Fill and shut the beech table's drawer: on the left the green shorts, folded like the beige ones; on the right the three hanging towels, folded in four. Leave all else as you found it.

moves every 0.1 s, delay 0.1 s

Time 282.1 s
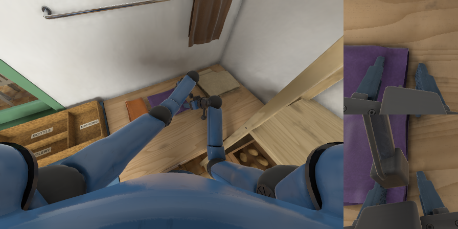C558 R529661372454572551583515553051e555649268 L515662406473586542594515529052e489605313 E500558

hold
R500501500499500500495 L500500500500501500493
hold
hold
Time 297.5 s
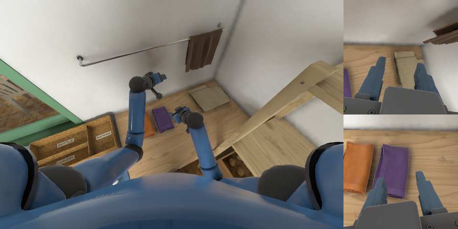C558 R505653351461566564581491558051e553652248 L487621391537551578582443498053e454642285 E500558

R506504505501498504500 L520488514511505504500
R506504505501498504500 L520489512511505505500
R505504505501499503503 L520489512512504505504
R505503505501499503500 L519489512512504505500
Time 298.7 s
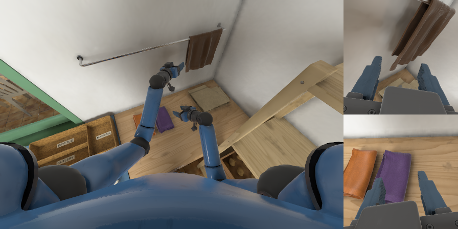C558 R511658358447557562577502564054e554652247 L512608408546518587587475458065e462638291 E500558

R503503505501498504500 L517493514511504505500
R502504505500498504500 L518494516510504505500
R502503505501498505500 L518493517510504505500
R501503506501498508500 L517494520508503504500
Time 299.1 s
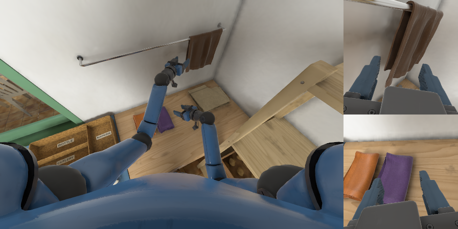C558 R512659360441553561574506566059e554652248 L520605415551507586586489450065e465635295 E500558

R501504506501497511500 L516494524507501503500
R501502506501497511500 L516495528506500502500
R500501505501497510500 L516497529504500502500
R499500505501497507500 L515499527
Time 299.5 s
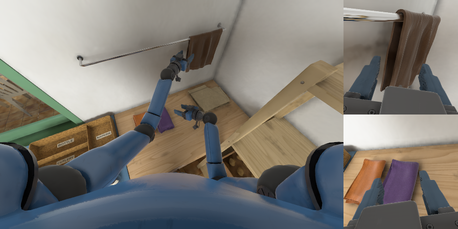C558 R512661362432543560571515569059e555652249 L527603425552501585585498448065e469627303 E500558

R499500503502498504500 L514499524501500500500
R499500501502498502500 L511500518
R499500500 L507500512
R499499500 L504499505
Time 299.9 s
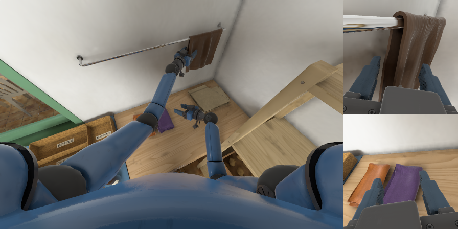C558 R512661364427536558566518573059e555652251 L533603436552499585585500448065e473617312 E500558

L501499501
hold
hold
R500500500 L500499500500500500490
L501500501500500500478
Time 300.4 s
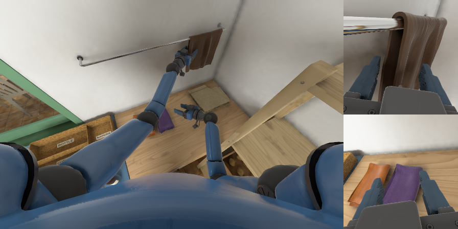C558 R512661364427537558566518573059e555652251 L534603437552500585585500448065e474615313 E500558

L501500501
L501499501
hold
hold
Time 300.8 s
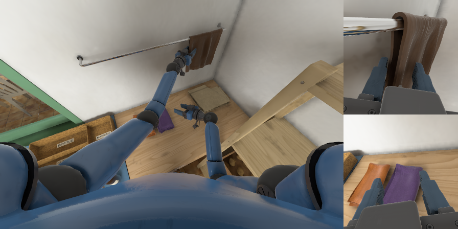C558 R512661364427537558566518573059e555652251 L534603437552500585585500448043e474615314 E500558

L500500500500500500488
hold
hold
hold
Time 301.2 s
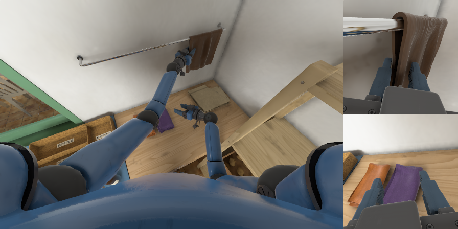C558 R512661364427537558566518573059e555652251 L534603437552500585585500448031e474614314 E500558

L500500499500500500488
hold
hold
hold
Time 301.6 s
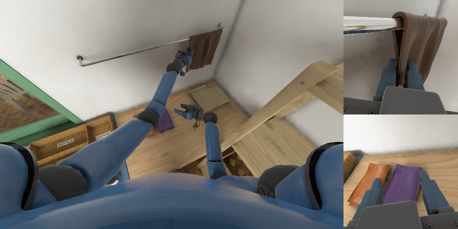C558 R512661364427537558566518573059e555652251 L534603437552500585585500448019e474615314 E500558

hold
hold
hold
hold
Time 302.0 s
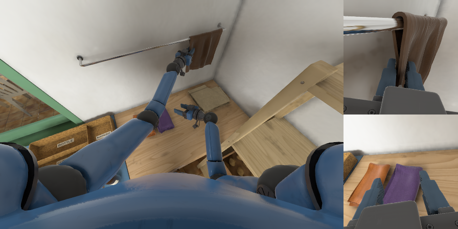C558 R512661364427537558566518573059e555652251 L534603437552500585585500448019e474615314 E500558

hold
hold
hold
hold
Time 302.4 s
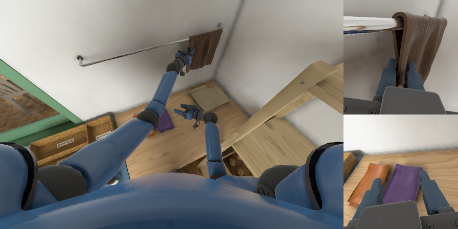C558 R512661364427537558566518573059e555652251 L534603437552500585585500448019e474614314 E500558

hold
hold
hold
hold
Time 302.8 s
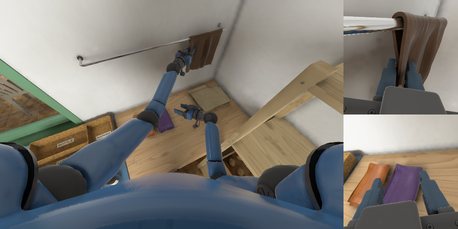C558 R512661364427537558566518573059e555652251 L534603437552500585585500448019e474614314 E500558

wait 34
L500499500500500500491
hold
hold
L500500500500500500497
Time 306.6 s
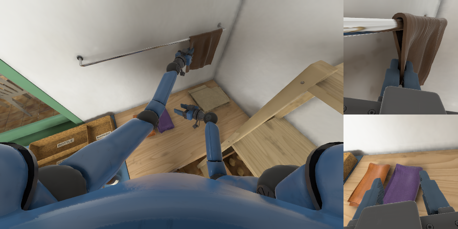C558 R512661364427537558566518573059e555652251 L534603437552500585585500448009e474614314 E500558

hold
hold
hold
hold
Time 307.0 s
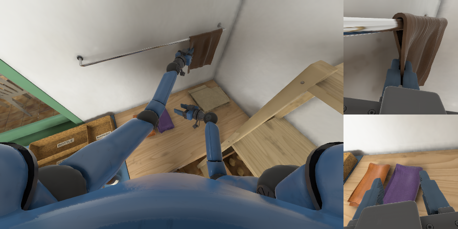C558 R512661364427537558566518573059e555652251 L534603437552500585585500448007e474614314 E500558

hold
hold
hold
hold
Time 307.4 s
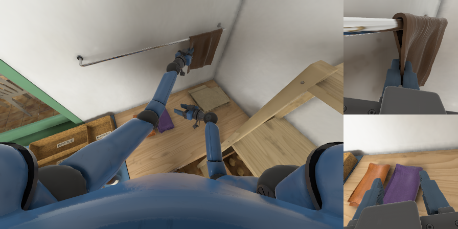C558 R512661364427537558566518573059e555652251 L534603437552500585585500448007e474614314 E500558

hold
hold
hold
hold
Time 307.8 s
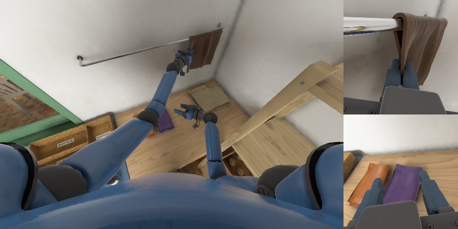C558 R512661364427537558566518573059e555652251 L534603437552500585585500448007e474614314 E500558

hold
hold
hold
hold
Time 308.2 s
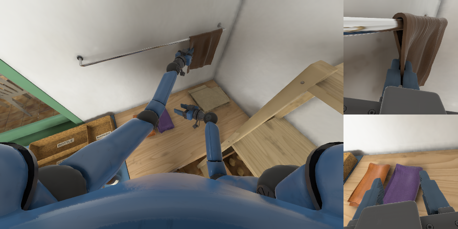C558 R512661364427537558566518573059e555652251 L534603437552500585585500448007e474614314 E500558

hold
hold
hold
hold
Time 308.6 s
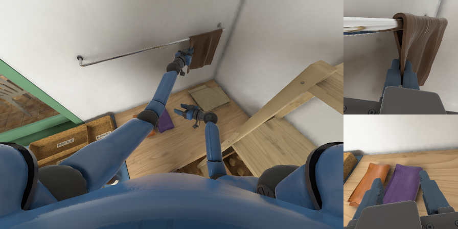C558 R512661364427537558566518573059e555652251 L534603437552500585585500448007e474614314 E500558

hold
hold
hold
hold
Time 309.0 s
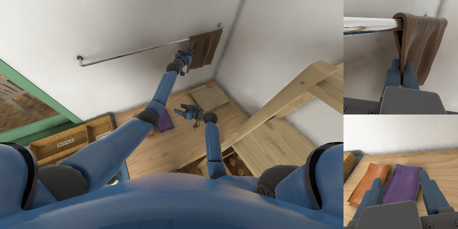C558 R512661364427537558566518573059e555652251 L534603437552500585585500448007e474614314 E500558

hold
hold
hold
hold
hold
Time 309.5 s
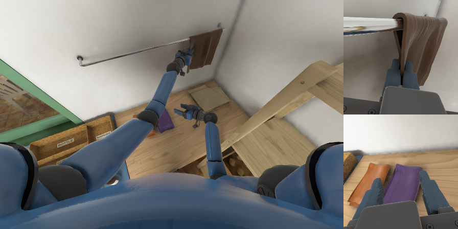C558 R512661364427537558566518573059e555652251 L534603437552500585585500448007e474614314 E500558

hold
hold
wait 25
L496500498
L492500495
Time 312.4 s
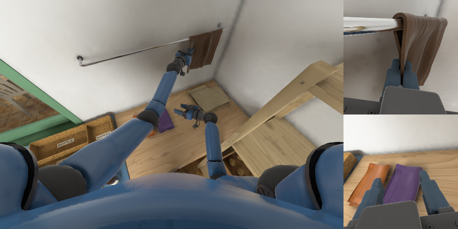C558 R512661364427537558566518573059e555652251 L534603437552500585585500448007e474614314 E500558

L487499493
L483499492
L479500490
L476500488
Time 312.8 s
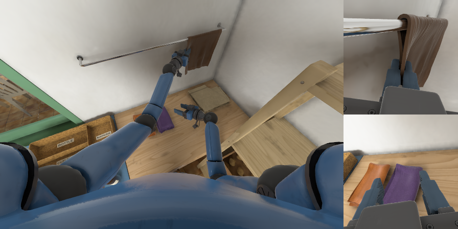C558 R512661364427537558566518573059e555652251 L528603434552500585585500448007e471619311 E500558

L476499488
L476499489
L477499489
L476500488
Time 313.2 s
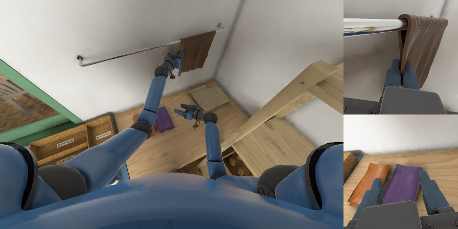C558 R512661364427537558566518573059e555652251 L519603430552500585585500448007e466626306 E500558

L476500488
L476499489
L476499489
L476500489
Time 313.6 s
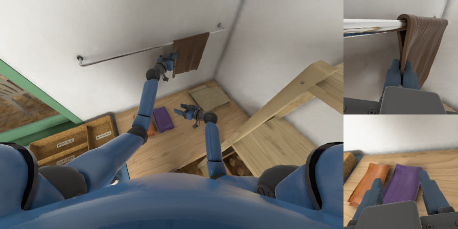C558 R512661364427537558566518573059e555652251 L507603424552500585585500448007e460631302 E500558

L476499488500500500500
L476499488
L476500489
L476500489
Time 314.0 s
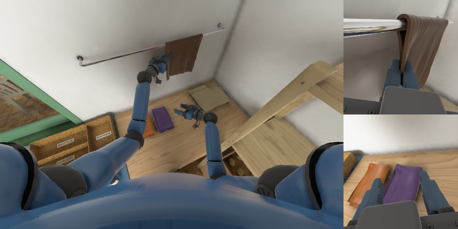C558 R512661364427537558566518573059e555652251 L496603419552500585585500448007e455635297 E500558

L476500489
L476499489
L476500489
L476499489
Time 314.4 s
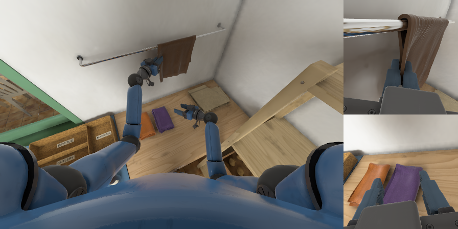C558 R512661364427537558566518573059e555652251 L485603414552500586586500448007e450638293 E500558

L476499488
L476500488
L476500489
L476500489
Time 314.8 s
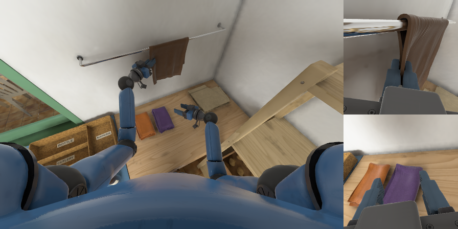C558 R512661364427537558566518573059e555652251 L474603409552500585585500448007e446641289 E500558

L476499489
L476500489
L476500489
L476499489
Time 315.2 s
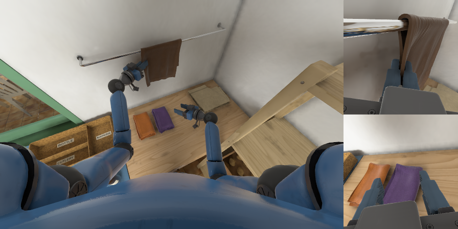C558 R512661364427537558566518573059e555652251 L463603404552500585585500448007e442642286 E500558

L478500490
L482500492
L487500494
L490499496
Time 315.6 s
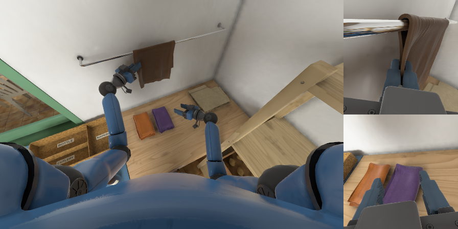C558 R512661364427537558566518573059e555652251 L455603401552500585585500448007e439643283 E500558

L495499498
hold
hold
L500500500500500500513
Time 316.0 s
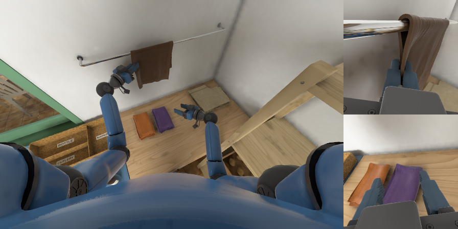C558 R512661364427537558566518573059e555652251 L453603400552500585585500448007e438643283 E500558

hold
hold
hold
hold
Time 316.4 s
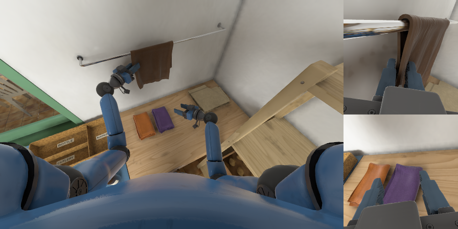C558 R512661364427537558566518573059e555652251 L453603400552500585585500448020e438643283 E500558

hold
hold
hold
hold
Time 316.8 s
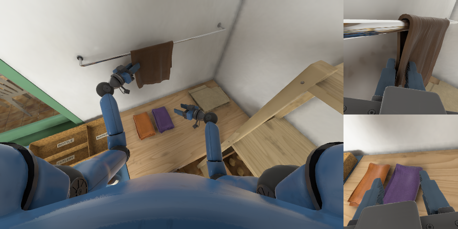C558 R512661364427537558566518573059e555652251 L453603400552500585585500448020e438643283 E500558

hold
hold
hold
hold
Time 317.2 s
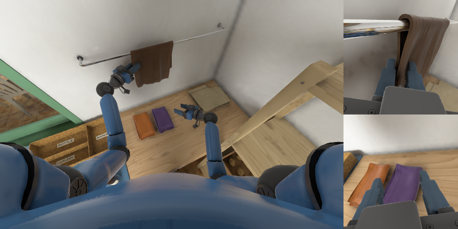C558 R512661364427537558566518573059e555652251 L453603400552500585585500448020e438643283 E500558

hold
hold
hold
hold
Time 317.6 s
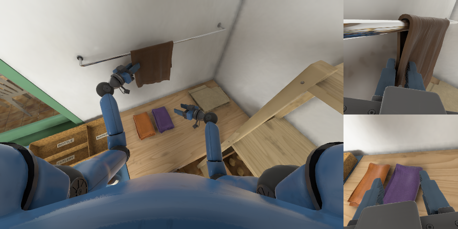C558 R512661364427537558566518573059e555652251 L453603400552500585585500448020e438643283 E500558

hold
hold
hold
hold
